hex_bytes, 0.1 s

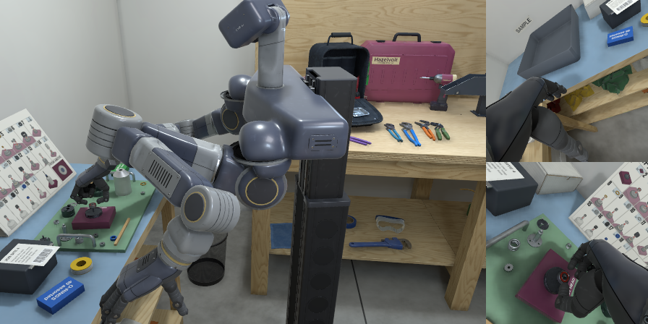R -458 629 1043, 0 100 -1, -99 0 -17, 14, tips 17 26 107, 17 67 107, 6 43 74, -10 42 64, -21 38 59. L -160 517 505, 0 100 0, 100 0 9, 96, tips 15 12 123, 21 -106 124, 4 -106 125, -13 -107 122, -28 -104 102. Base. Camera 699, 0 42 91, 100 -1 0

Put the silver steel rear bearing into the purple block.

8077FA7F6800800800DA9800800800800800800800800800800800800800800800800800800800800800000800800800800800800800800800800800800800800800800800800
